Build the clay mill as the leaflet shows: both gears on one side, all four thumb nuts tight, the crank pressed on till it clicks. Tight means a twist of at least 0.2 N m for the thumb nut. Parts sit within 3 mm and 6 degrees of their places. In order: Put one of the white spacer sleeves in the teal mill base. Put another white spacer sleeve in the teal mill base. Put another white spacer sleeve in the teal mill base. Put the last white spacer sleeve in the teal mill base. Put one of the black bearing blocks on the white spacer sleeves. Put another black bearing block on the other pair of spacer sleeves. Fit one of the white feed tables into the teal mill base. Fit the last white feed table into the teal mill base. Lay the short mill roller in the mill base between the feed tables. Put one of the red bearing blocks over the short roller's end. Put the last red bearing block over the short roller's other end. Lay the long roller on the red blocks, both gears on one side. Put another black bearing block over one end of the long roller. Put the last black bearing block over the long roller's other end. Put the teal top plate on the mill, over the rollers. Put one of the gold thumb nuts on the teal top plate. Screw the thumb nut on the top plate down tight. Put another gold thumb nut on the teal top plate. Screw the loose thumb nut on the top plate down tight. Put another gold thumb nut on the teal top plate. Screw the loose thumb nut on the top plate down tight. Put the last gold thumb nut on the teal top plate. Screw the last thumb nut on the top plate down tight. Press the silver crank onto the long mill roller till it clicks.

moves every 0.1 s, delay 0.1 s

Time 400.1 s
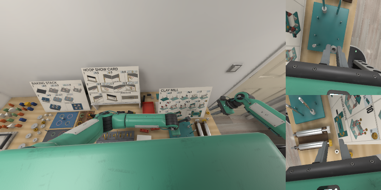C554 R629675331460591500502501600030e650594243 L556681300541591501503500400016e441633297

L499534499
L499535499
L499535500
L500533500
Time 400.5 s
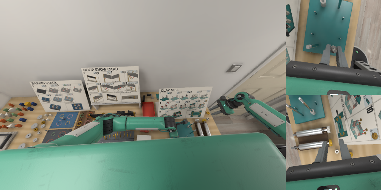C554 R629675331460591500502501600030e650594243 L556697300541591501502500400016e442637293

L499526500
L499517500
L499508500
L499502500500500500515
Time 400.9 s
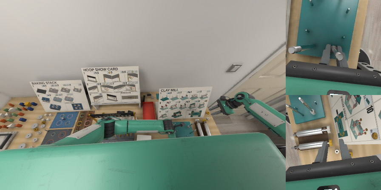C554 R629675331460591500502500600030e650594243 L556705300541591501502500400016e443638291

hold
hold
hold
L499497498
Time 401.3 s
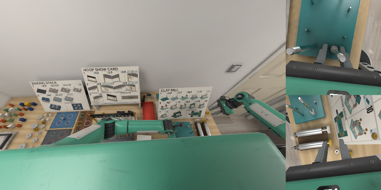C554 R628675331460591500502501600030e650594243 L556706300541591501502500400031e443638290

L499487498
L499474499
L499463499
L499458499
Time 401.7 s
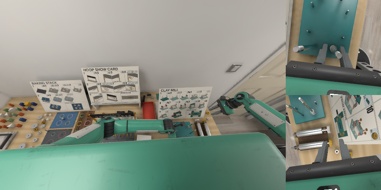C554 R628675331460591500502500600030e650594243 L556699300541591502503501400031e441636293

L499456498
L499457499
L499463499
L499472498
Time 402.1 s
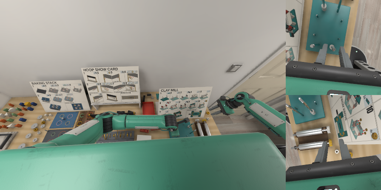C554 R629675331460591500502501600030e650594243 L556681300541591502503501400031e441632298

L500484498
hold
L499499499
hold
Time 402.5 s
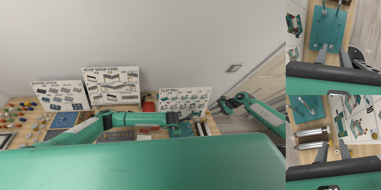C554 R629675331460591500502501600030e650594243 L556675300541591502503501400031e441631299

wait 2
Le501493507
Le502481520
Le503471529
Le505466530
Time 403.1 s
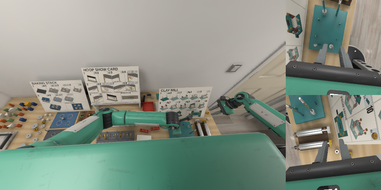C554 R629675331460591500502501600030e650594243 L556675300541591502503501400031e441625306

L499499499500501500500e507464528
Le509463526
L499499498e511462525
Le513461522
